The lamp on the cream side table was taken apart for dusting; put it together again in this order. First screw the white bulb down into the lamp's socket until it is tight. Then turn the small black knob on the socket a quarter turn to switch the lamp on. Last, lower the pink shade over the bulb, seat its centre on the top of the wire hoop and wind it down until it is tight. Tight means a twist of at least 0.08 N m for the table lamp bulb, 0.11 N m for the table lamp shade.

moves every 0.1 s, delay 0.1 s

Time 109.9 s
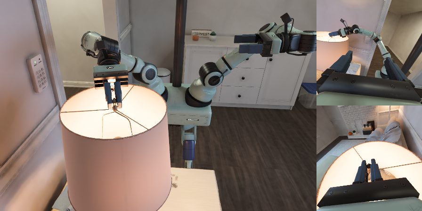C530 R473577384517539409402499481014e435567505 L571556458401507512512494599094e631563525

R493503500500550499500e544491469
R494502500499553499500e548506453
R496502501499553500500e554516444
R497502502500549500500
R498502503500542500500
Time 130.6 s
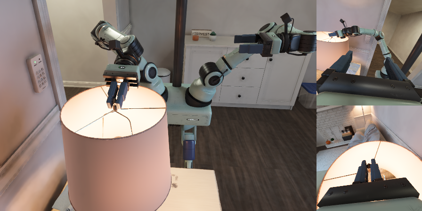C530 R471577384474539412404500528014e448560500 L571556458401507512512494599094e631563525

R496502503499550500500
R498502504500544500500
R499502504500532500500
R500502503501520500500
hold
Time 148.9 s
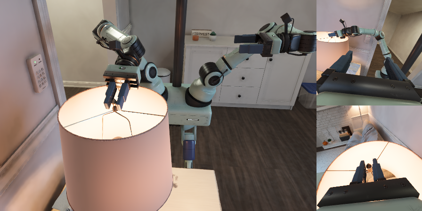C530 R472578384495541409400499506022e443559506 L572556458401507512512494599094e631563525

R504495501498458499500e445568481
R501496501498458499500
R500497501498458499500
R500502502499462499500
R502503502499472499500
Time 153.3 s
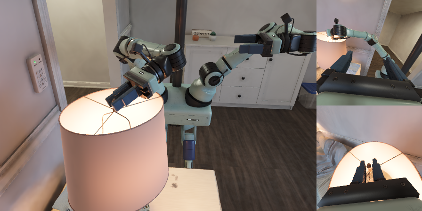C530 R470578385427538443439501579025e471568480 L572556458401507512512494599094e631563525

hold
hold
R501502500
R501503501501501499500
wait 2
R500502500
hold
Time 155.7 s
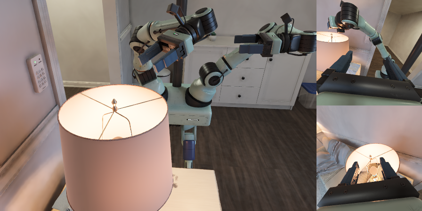C530 R494556404427539444439500579061e487560485 L572556458401507512512494599094e631563525

hold
hold
hold
hold
hold
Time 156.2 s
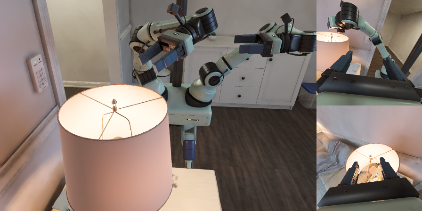C530 R494556404427539444439500579061e487560485 L572556458401507512512494599094e631563525

hold
hold
hold
hold
hold
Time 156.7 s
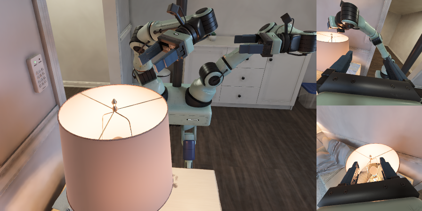C530 R494556404427539444439500579061e487560485 L572556458401507512512494599094e631563525

done
